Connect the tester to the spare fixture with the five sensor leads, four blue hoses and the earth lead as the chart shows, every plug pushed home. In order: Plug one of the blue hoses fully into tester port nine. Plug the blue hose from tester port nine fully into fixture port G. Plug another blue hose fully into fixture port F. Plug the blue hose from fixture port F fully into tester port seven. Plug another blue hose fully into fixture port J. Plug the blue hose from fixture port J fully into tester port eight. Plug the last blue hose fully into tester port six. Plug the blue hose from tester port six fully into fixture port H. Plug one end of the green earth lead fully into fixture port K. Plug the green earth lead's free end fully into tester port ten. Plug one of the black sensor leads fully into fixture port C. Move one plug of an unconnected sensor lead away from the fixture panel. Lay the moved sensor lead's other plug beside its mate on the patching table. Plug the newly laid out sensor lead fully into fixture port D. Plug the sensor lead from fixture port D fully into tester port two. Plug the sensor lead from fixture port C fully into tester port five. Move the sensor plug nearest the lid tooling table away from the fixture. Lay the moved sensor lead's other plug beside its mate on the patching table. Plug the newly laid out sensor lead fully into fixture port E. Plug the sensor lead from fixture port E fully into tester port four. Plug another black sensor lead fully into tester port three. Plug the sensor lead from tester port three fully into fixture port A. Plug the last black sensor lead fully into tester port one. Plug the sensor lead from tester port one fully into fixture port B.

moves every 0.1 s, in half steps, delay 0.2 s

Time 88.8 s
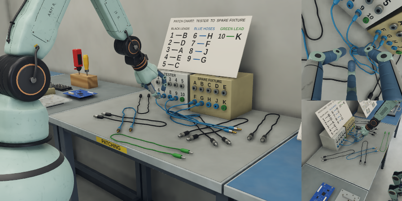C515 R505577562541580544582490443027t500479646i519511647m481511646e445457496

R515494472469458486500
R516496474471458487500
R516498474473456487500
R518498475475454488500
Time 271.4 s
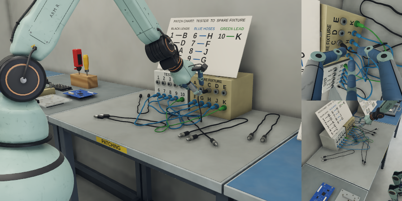C515 R540569540556567548434571478027t500479647i519511646m481510647e455459487

R489510435494572538500
R492514439494572538500
R492518439497570542500
R492524443500566543500
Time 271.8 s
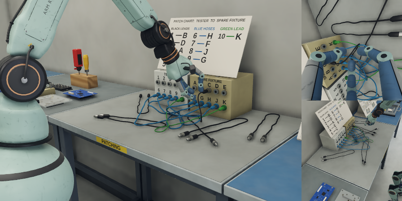C515 R536570524550584518414548515027t500479647i519511646m481510647e449456485

R494528444503564546500
R494538444507562548500
R494546448510554545500
R498548467507534531500
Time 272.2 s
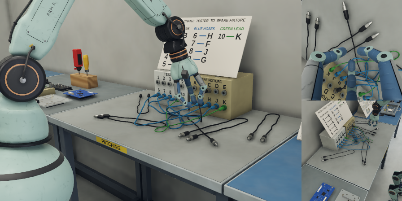C515 R533575511525597498422521558027t500479647i519511646m481510647e456459485

R499542485504516517500
R500524496
R500508500
hold
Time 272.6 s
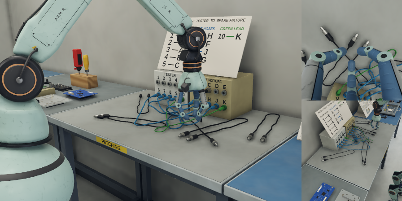C515 R532585503500600500439500579027t500479647i519511646m481510647e467466484

hold
R499512502t500495500i503502500m497502500
R497524501
R495536502500502500500m497502500
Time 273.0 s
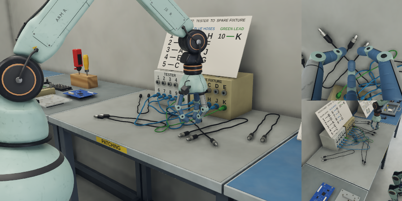C515 R531586503500600500439500579027t500479647i519511646m481510647e468467485

R495542502
R497544501
R497542501
R497536501
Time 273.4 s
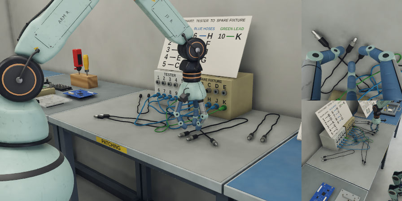C515 R531594504500600500440500580035t500474647i522512646m478512647e471470486

R500526500
R501514498
hold
R500500500
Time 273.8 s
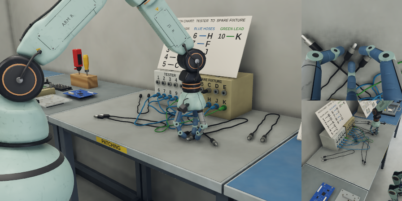C515 R530601504500600500440500580035t500474647i522512646m478513647e475474487

hold
Rt500505500i496498500m505498500
R500502500
R500504500t500505500i496498500m505497500
Rt500505500i496498500m505497500
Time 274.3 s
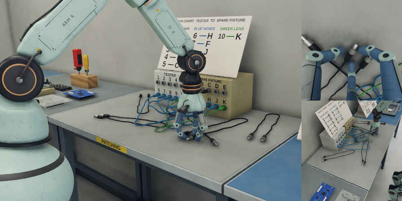C515 R530602504500600500440500580034t500475647i521512646m478512647e475474487

Rt500505500i496498500m504497500
Rt500505500i496498500m504497500
Rt500499500i496497500m500499500
Rt500499500i496497500
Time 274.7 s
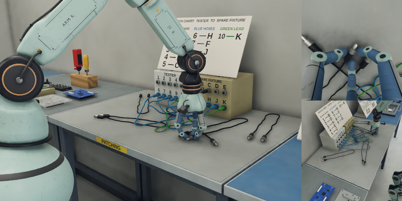C515 R530602504500600500440500580022t500481647i517510647m484509647e475474487

Ri495497500
Ri495497500
Rt500502499i499499499m502499499
R500498500t500506497i496497497m506497497
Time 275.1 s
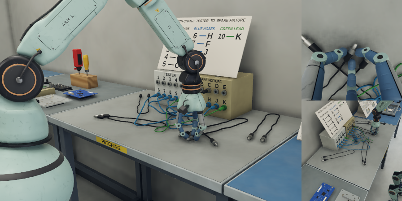C515 R530602504500600500440500580019t500481647i514508647m484509647e475474487

R500490500t500509496i493495495m510495495
R500474500t500510496i490493494m510494495
R500464500i493493495m506494496
R500474500t500510496i496493497m502494499
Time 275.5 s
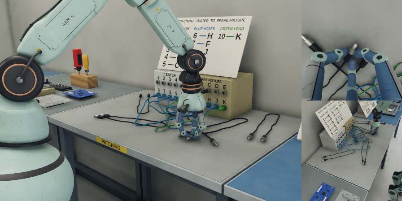C515 R530601504500600500440500580014t500482646i510508645m488508645e474473487

Rt500509497i495494497m504495498
Rt500509496
R502500501
R500498496500498500500
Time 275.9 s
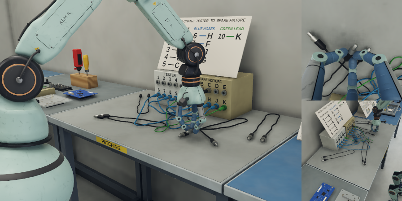C515 R530596504500600500440500580009t500482647i507507644m492507644e472471486

R487488472501486498500
R474480447501470496500
R464498432499454497500
R466524433497450501500
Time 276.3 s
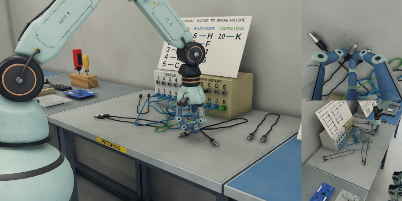C515 R529595501500600500436500577009t500482647i507507644m492507644e471469485

R481540456499466504500
R494542483499484502500
R499528497
hold
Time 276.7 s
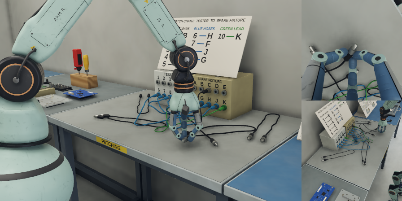C515 R523598488500600501416500554009t500482647i507507644m492507644e470467480

hold
hold
Rt500505497i500497498m499498499
Rt500498499i509502501m491502501
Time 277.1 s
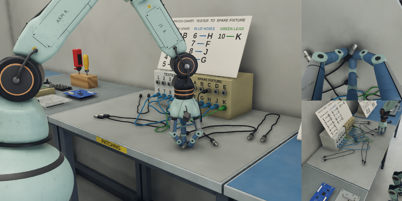C515 R523602488500600500414500552009t500482647i507507644m492507644e472469480

Rt500493500i515505502m486506503
Rt500493500i516506503m485506503
Rt500494501i512505502
Ri505502501m496502501
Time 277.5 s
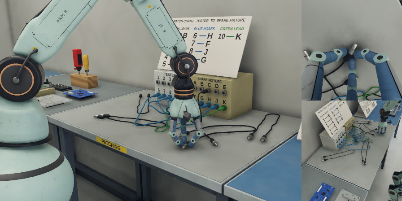C515 R523602488500600500415500552019t500479646i513509645m486509645e472469480

Rt500499500i501500500
hold
Rt500501500i499500500
R500498500
R500488500
R499474502
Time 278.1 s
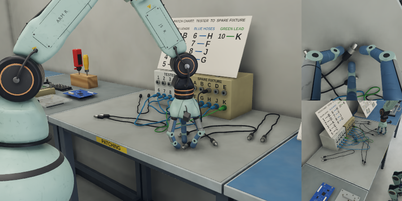C515 R523602488500600500415500552036t500474647i523513647m477513647e472469480

R500452506500504500500
R500430517501510498500
R505420549501526496500
R509424583501542496500
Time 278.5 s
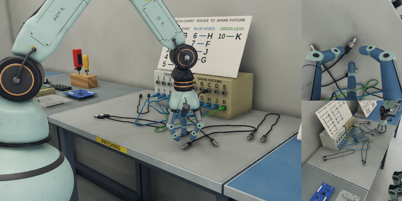C515 R523594489501600500416500554036t500475647i523513647m477513647e468465480

R512454597502542501500
R512488591500534504500
R509522555500520504500
R504538523500508504500
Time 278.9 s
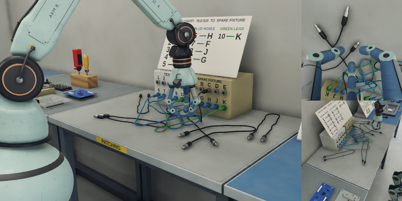C515 R525581507502600500434501575036t500475647i523513647m477513647e460461483

R500528504
R500510500
hold
hold
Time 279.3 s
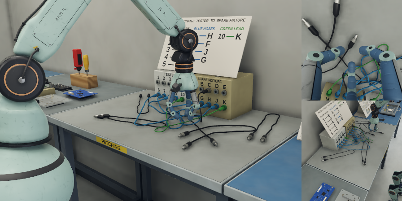C515 R525586512499600500439500579036t500475647i523513647m477513647e465466488

R497512501
R496524500
R496536500
R495542502
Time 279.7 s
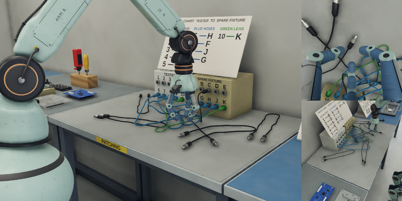C515 R525588512500600500438500579036t500475647i523513647m477513647e465466488

R497544503
R499542502
R498536499
R500526500
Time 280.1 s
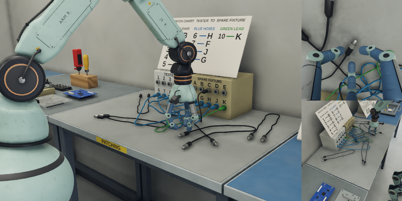C515 R524597512499600500438500579036t500475647i523513647m477513647e469470490

R500514500
hold
hold
R500504500t500505500i495497500m505497500
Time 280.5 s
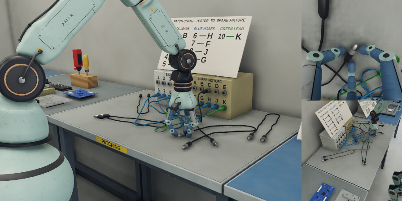C515 R524602512500600500438500579036t500475647i523513647m477513647e472473491

hold
Rt500505500
Rt500505500i495497500m505497500
Rt500505500m505497500
Rt500505500i496497500m505497500
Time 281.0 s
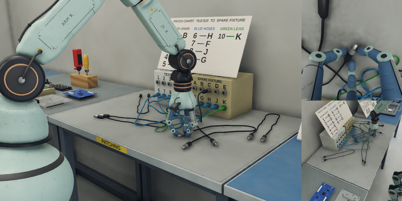C515 R524602512500600500438500579026t500479647i519511647m481511647e472473491

Rt500501499i499499499m501499499
Rt500504497i495497497m505497497
R499506502t500508496i491495495m508495495
Rt500510496i490493495m509493495
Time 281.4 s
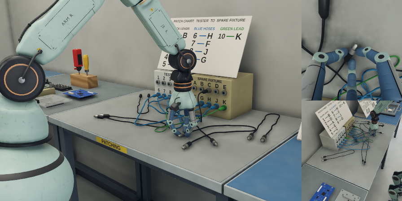C515 R524602512500600500438500579020t500482647i516509647m485509647e472473491

R500496500t500509497i493494496m506494496
R500486500i498494498m503494498
R500472500i496495497m505495497
R500464500
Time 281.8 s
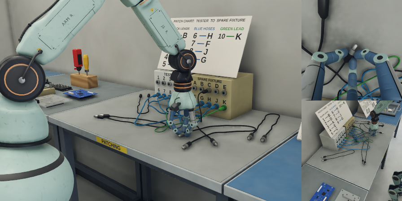C515 R524602512500600500438500579012t500483646i509508644m491508644e472473491

R498476499
hold
R500500500
hold
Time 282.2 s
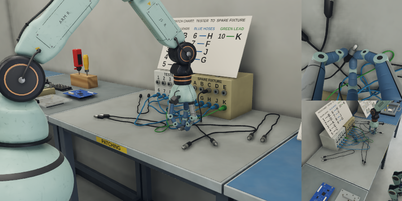C515 R524596512500600500438500579010t500483647i508508643m493508643e469469490

R497498497
R478486479501498498500
R458478460501494496500
R442494445501490498500
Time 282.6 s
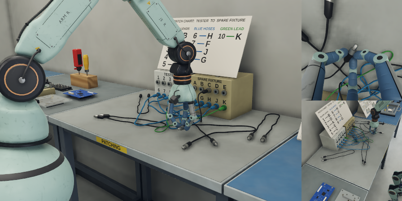C515 R523595511500600500438500579010t500483647i508508643m493508643e468469490

R440520440499488502500
R460540459
R483546483497496501500
R495534496
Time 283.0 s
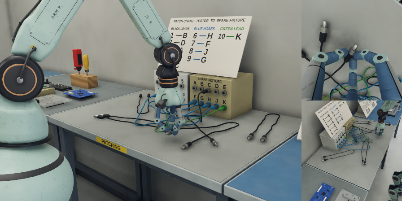C515 R511596500501600501433500574010t500483647i508508643m493508643e462463485

hold
hold
Ri497495498m502495498
Rt500505497i501497499m498497499
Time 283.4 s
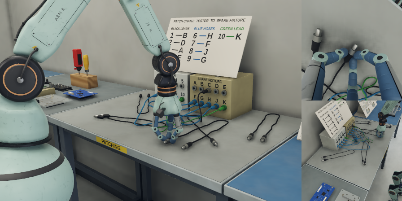C515 R510602499500600500432500573010t500483647i508508643m493508643e465465486

Rt500497499i508502502m491502502
Rt500492500i513505503m486504503
Rt500492500i514505503m486505503
hold
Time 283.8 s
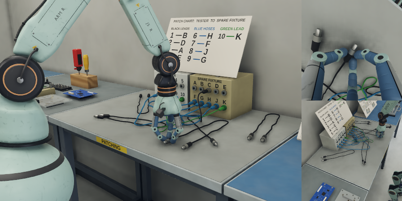C515 R510602499500600500432500573016t500481646i511509644m489509644e465465486

Ri504502501m496502501
hold
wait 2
R500496500t500501500
R500488500
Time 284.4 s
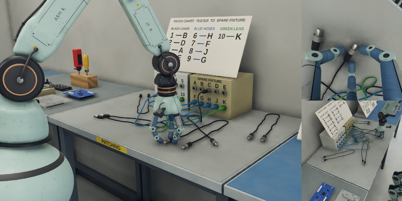C515 R510602499500600500432500573036t500474646i522513646m477513647e465465486

R500476500499502502500
R504458501499508504500
R510442502495516507500
R523442502488534515500
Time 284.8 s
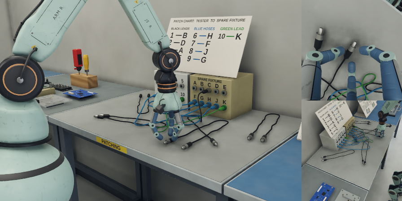C515 R510598499499600499433500574036t500475646i522513647m477513647e464464485

R535452503479554520500
R543464506470560523500
R543472506464560520500
R539480504459558516500
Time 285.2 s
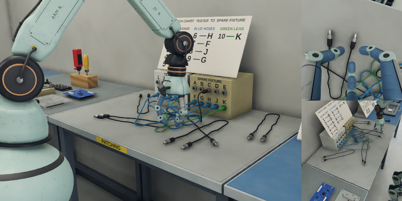C515 R516586499487599490458504591036t500475646i522513647m477513647e463463485

R537486504456556513500
R539492504451554509500
R541498505449552504500
R543504506447550499500
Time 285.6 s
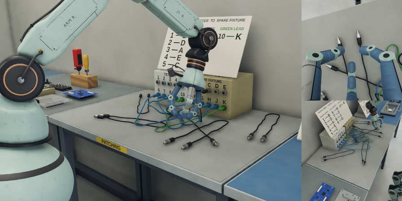C515 R524581499468590470498531595036t500475646i522513647m477513647e475475491

R542510503446550494500
R539522500445548492500
R534532496448544490500
R515538489466528493500
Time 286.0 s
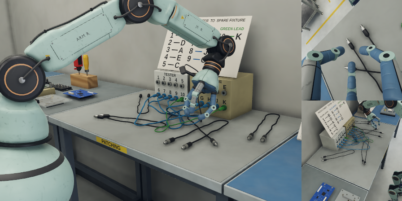C515 R533581500454575452532564570036t500475646i522513647m477513647e487495497

R497538486484512498500
R493526491494504500500
hold
hold
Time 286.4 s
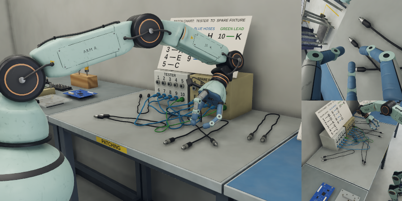C515 R535588498448566446545575548036t500475646i522513647m477513647e494514499

hold
R486510486t500504500i496497500m505497500
R475518471500498500500
R469524464i496497500
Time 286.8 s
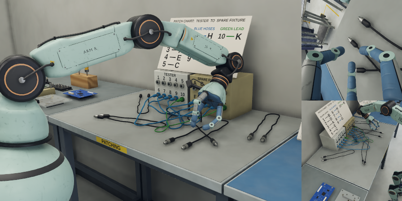C515 R535589497448566446545575547035t500475646i522513647m477513647e494514499

R470530467t500507497i490494495m510494495
R476532473t500500501i499499499m501499499
R486532482t500507498i491495496m510495496
R493536491t500511496i486492493m514492493
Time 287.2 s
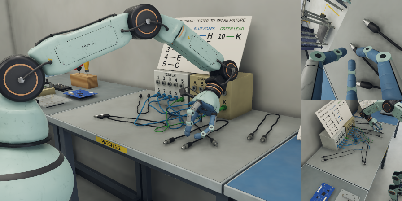C515 R528595490448565445545576548019t500481645i515508645m485508645e492507497

R497534497t500498501i503502502m496502502
R500522500i507506504m492506504
Ri510510506m489511506
Ri506509504m493509504
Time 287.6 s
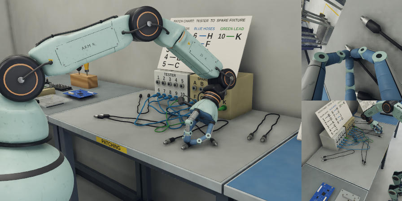C515 R527601488448565445545576548010t500485644i512501642m488501642e493509497

R500504500i507510504m493510504
Rt500509500i492500501m508500501
Ri480493488m519493489
Ri480494488
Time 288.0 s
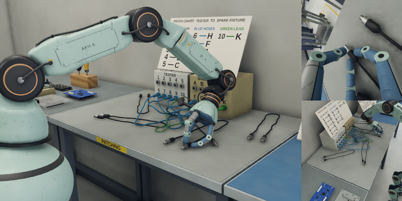C515 R526602488448566445545576548018t500479647i515505645m485505645e493509497

Ri483497489m516496490
Rt500506498m516498490
Rt500508498m516498491
Rt500510497
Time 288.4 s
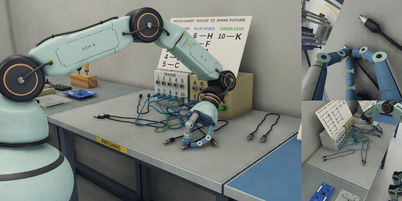C515 R526602488448565445545576548010t500486647i512502644m487502644e493510497

hold
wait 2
R502490501
R502474501
R503456503
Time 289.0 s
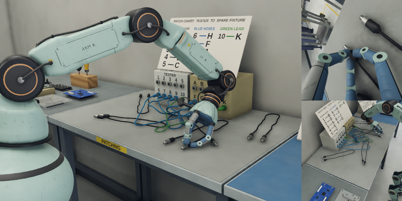C515 R526602488448565445545576548009t500488647i512504644m487504644e493510497

R503448503t500498499
R501466503t500496499
R501488503t500496498
hold
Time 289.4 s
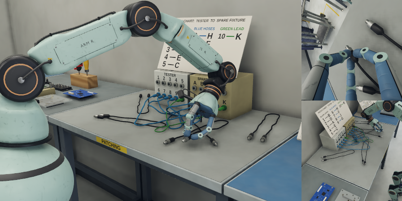C515 R527594488448566445545575548008t500489647i512505644m487505644e492504496

Rt500500499i484497491
Rt500503501
R501482503501496498500
R502458507503490497500
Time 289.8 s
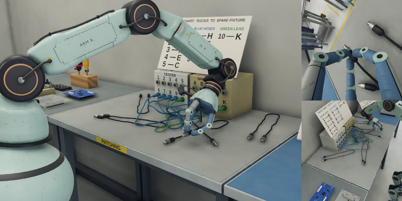C515 R527592489448566445545575548010t500485645i512503643m487503644e491504496

R502450516508478495500
R504458523514462491500t500503500
R504466529517454489500t500504500
R505472532517452489500t500505499
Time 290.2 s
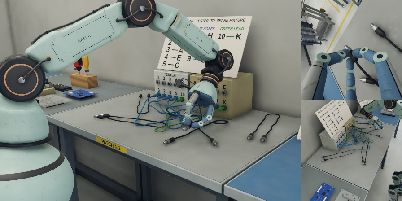C515 R528585490455569443542573554009t500487647i512504643m487503644e488496497

R505480530516452491500
R506482528514450492500t500505498
R506484528514450492500t500504497
R504484527514450492500
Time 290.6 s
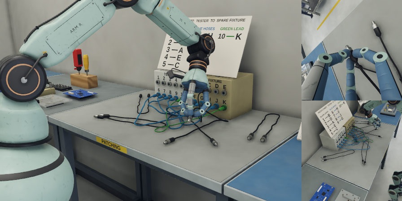C515 R530580497482579441523562575009t500488647i511504643m487504644e477482499

R503486525513450494500
R506486524510448495500
R506486524510448495500
R505488526510450495500
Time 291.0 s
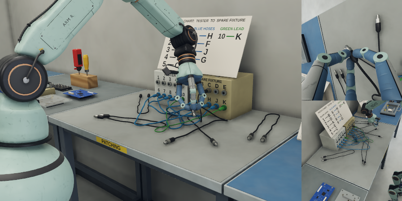C515 R531576503507585447495553585009t500488646i511504643m487504644e467472499

R506488524508448495500
R506490524507448494500
R506490524507450494500
R506492524507448494500
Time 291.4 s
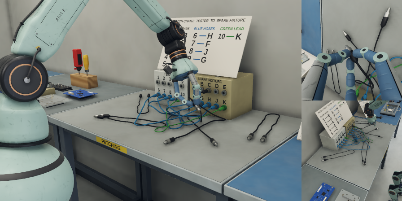C515 R534574509529587461463548580009t500488646i511504643m487504644e459465495

R506492524507448494500
R508492524507448494500
R508494524505448493500
R510496525505448493500
